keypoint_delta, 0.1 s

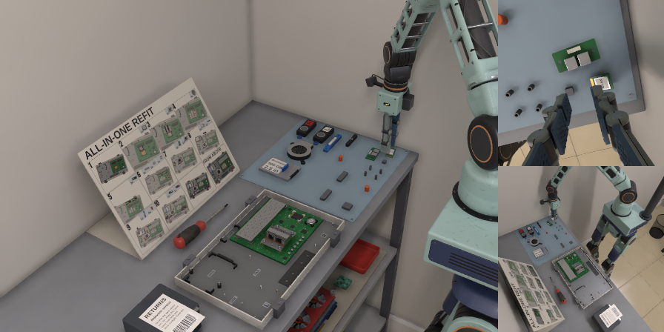R 365 1015 1452, 1 100 0, 56 -1 83, 28. Base. Camera 1077, -2 60 80, 100 3 0

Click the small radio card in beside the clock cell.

R501501499498500500498500500 B500500500
